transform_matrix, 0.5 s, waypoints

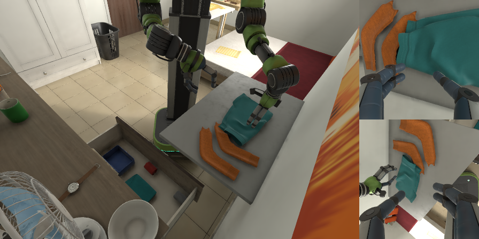R 521 30 1080, 0 49 -87, -22 -85 -48, 56, tips 0 -37 146, 12 36 146, -12 36 147. L 561 276 939, 16 -22 -96, -72 64 -26, 55, tips 0 37 145, 12 -36 147, -12 -36 147. Base. Camera 1083 -99 1487, -68 6 -73, 1 100 7
right matrix: 0.975 -0.223 0.002 0.521 -0.195 -0.847 0.494 0.030 -0.109 -0.482 -0.870 1.080; gripper: 0.056; thumb: 0.000 -0.037 0.146; index: 0.012 0.036 0.146; middle: -0.012 0.036 0.147
left matrix: -0.675 -0.721 0.156 0.561 -0.736 0.642 -0.217 0.276 0.056 -0.261 -0.964 0.939; gripper: 0.055; thumb: 0.000 0.037 0.145; index: 0.012 -0.036 0.147; middle: -0.012 -0.036 0.147
base: 0.000 0.000 0.000

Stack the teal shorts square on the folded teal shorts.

right matrix: 0.945 0.307 0.117 0.455 0.278 -0.937 0.210 0.172 0.174 -0.166 -0.971 0.976
left matrix: -0.720 -0.694 -0.006 0.522 -0.677 0.704 -0.212 0.318 0.152 -0.149 -0.977 0.927; gripper: 0.056
